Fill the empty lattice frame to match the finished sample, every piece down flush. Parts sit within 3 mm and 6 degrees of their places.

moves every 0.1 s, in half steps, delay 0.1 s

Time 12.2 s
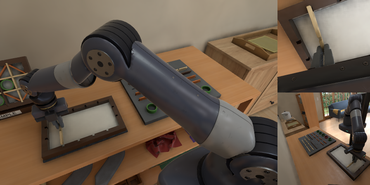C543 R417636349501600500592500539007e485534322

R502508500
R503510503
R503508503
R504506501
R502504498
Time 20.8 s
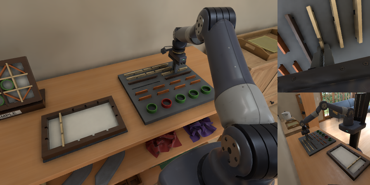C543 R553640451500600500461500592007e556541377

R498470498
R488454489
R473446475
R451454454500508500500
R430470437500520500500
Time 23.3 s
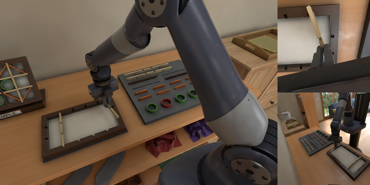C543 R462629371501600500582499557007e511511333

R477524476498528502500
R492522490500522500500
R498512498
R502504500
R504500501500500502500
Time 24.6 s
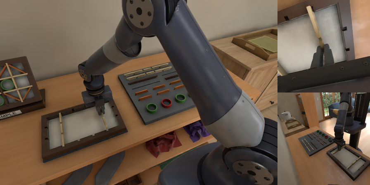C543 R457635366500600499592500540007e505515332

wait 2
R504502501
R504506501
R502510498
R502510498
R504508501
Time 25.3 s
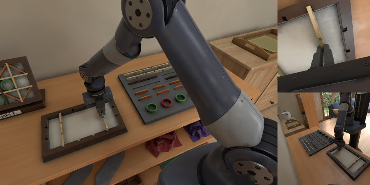C543 R457637366500600499592500540007e504517333

R505506503
R504506501
R500504500
R498502498
R498502498
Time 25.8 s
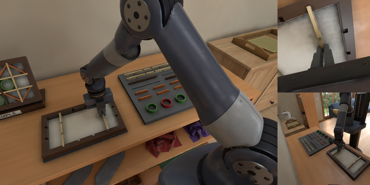C543 R457639367500600499592500540007e504518333

R498502498
R501500496
R503500497
R506498499
hold
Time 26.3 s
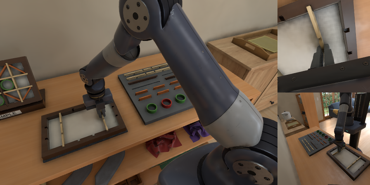C543 R457639366500600500592500540007e504518333

R506502501
R504506501
R502510500
R502510500
R502508498
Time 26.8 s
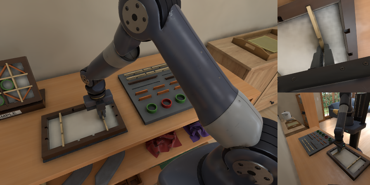C543 R457641366500600499592500540007e503519334

hold
hold
R502502498500500500516
hold
R502498500
R502490500
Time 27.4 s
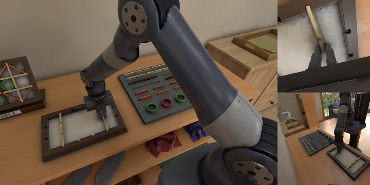C543 R457642366500600499592500540022e503519334

R502470500
R505452503
R519452523502492500500
R537464543500480500500
R548480558500470500500
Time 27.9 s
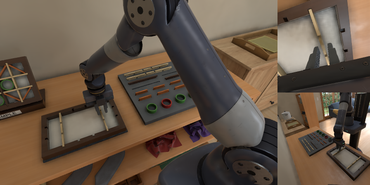C543 R460633370500600500590500544023e508514334

R549490564500466500500
R550496567500464498500
R552498567500464498500
R554498568500462500500
R552498569502462500500
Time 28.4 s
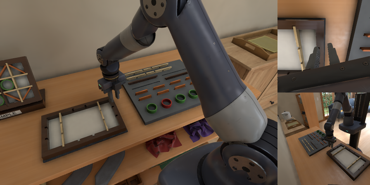C543 R473631388501600499571500570023e516515343

R550500567502462500500
R551500565500462500500
R552498567500464500500
R552498567502464500500
R552498567502462498500
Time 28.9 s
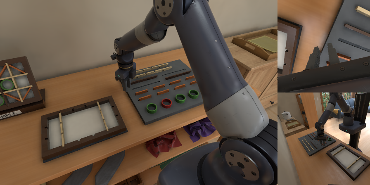C543 R486631407500600499542501591023e523519353

R552498567500462498500
R551498565500462500500
R550498567502464500500
R551498565502464500500
R552498567500462500500
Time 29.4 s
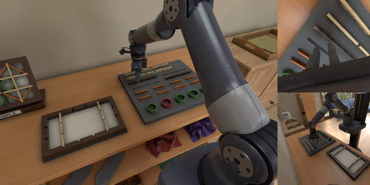C543 R499631423500600500512500599023e528524360

R552500567500462500500
R551502565500464498500
R546504558502462498500
R538508548502464500500
R527510533500472500500
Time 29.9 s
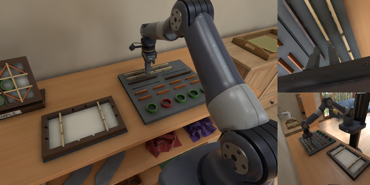C543 R512632441500600500476500597023e535534369

R514512520500480500500
R506506508500488500500
R502500500
hold
hold
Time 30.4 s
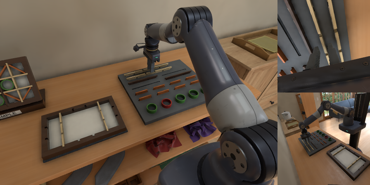C543 R516634446500600499460500592023e537540373

hold
hold
R498500498
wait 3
R501516496
R503532497
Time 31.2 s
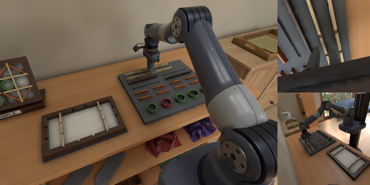C543 R515635446500600500460500592023e537540373

R502530498
R502516500
R500506498
hold
hold
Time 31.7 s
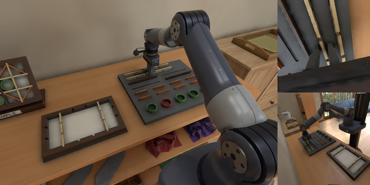C543 R516640446500600499460500592023e537543374

hold
R500498498500500500478
hold
hold
hold
hold
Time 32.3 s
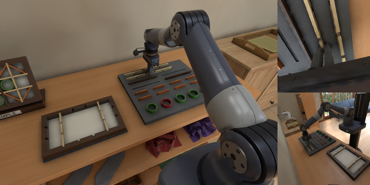C543 R515640446500600499460500592007e536543374

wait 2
R502496498
R502484498
R498470498
R489454487
R475446474
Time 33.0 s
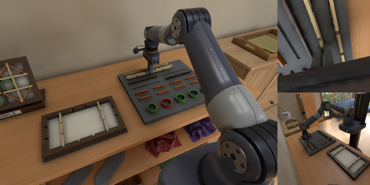C543 R514635445500600499460500592007e536539372

R455454453
R437470434
R427484424
R426494422
R427500424
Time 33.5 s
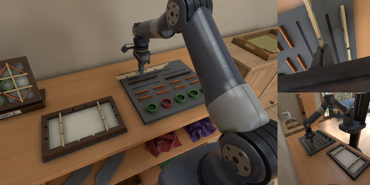C543 R500628430500600500461500592007e530528364

R425498425
R425498424
R425498424
R427498424
R425498424
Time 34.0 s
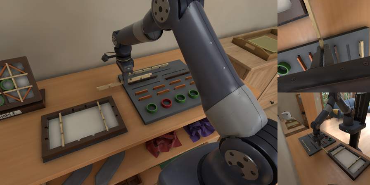C543 R479628410500600500461500592007e520522353

R427498424
R427498424
R425498424
R425498424
R426498422
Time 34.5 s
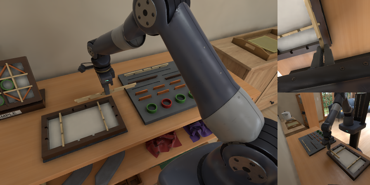C543 R456628387501600500461500592007e507520340

R429500424
R429502426
R430506429
R442516440
R461524456500500502500
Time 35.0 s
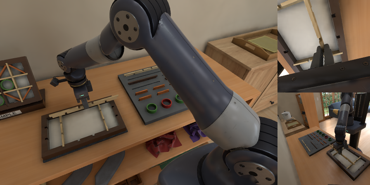C543 R437630368501600500460501592007e497524331

R479524477
R492520490
R499512496
R502506498
hold
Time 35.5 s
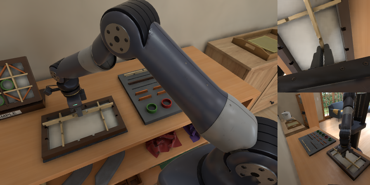C543 R434635364500600500461500592007e494527330

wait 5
R504498501
hold
hold
hold
R502500498
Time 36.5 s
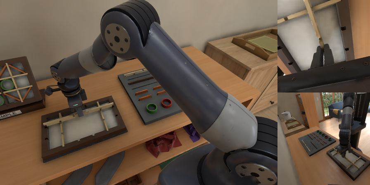C543 R434635365500600500461500592007e494527330

R500502498
R500506498
R502508498
R502508498
R500508500
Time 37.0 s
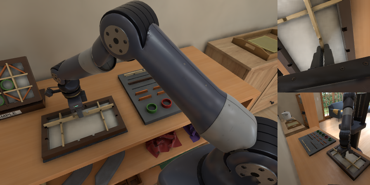C543 R434637364500600500461501592007e493528331

R500508502
R500506500
R502504498
R503502497
R505502495
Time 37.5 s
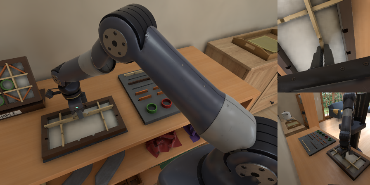C543 R434639365500600500460500592007e493529331

hold
R505500497
R504498499
R504498501
R503498503
R503502503
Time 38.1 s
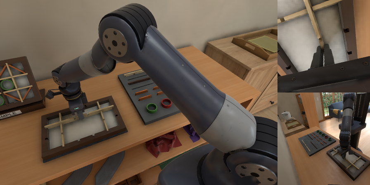C543 R434639364500600499461501592007e493529331

R502506500
R502508498
R502510498
R502508498
hold
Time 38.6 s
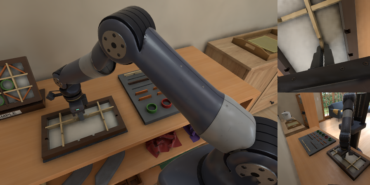C543 R434641364500600500460500592007e492530331

hold
R502502500500500500516
R502500500
R502496500
R502488498
R502470498
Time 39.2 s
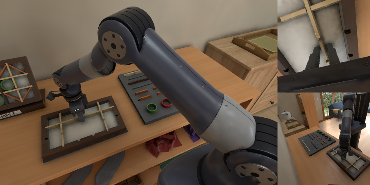C543 R434642365500600500460501592023e492530331

R506452501
R522452521
R539464544
R556480562
R567492575
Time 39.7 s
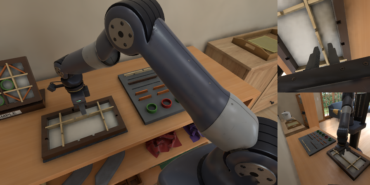C543 R440632371500600500460500592023e499524334

R570496579
R570496579
R571498578
R571500578
R572498580
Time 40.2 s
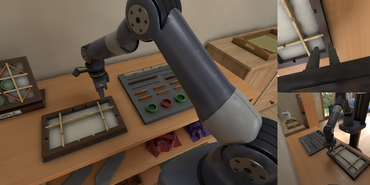C543 R458631392500600499460501592023e508523345

R570498579
R568498579
R570500579
R571498578
R573498578
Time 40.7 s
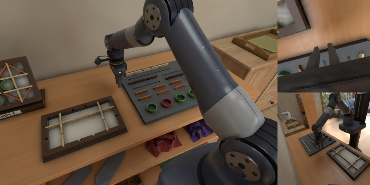C543 R475631412500600499460501592023e516526355

R572498580
R570498579
R570498579
R569500577
R569500577
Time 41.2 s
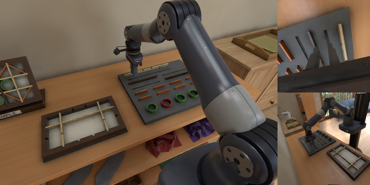C543 R496631437500600499460501592023e528537368

R567502577
R559504567
R546508549
R530510531
R515512516
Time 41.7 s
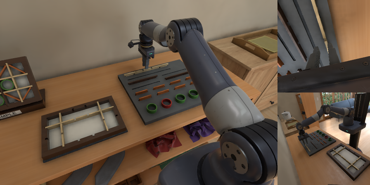C543 R511633454500600499460501592023e535553377

R507508506
hold
R500498498502500500500
hold
hold
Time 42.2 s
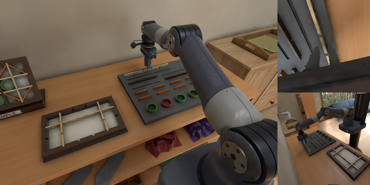C543 R512635456500600500460500592023e535554377

hold
hold
R500498498
R498498498
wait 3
R502516498
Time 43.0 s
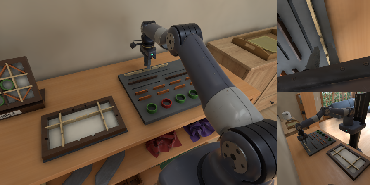C543 R511634455500600500460500592023e535554377

R502530500
R502528500
R500518498
hold
hold
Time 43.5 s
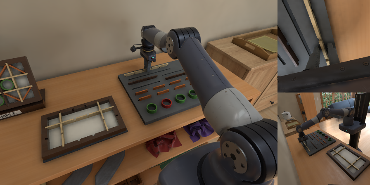C543 R511640456500600500460500592023e535557378

hold
R500498498500500500478
hold
hold
hold
hold
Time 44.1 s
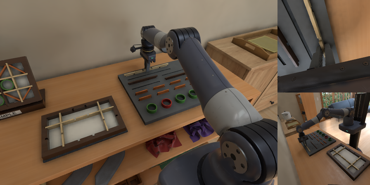C543 R511640456500600500460500592007e535557378

hold
R502498498
R502496498
R502484498
R499470496
R491454486
R480448469
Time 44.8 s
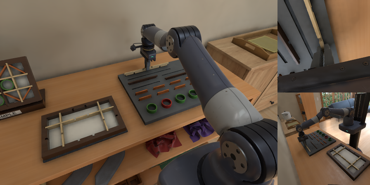C543 R511637455500600500460500592007e535555377

R465454445
R450470423
R440484413
R440494411
R440498411
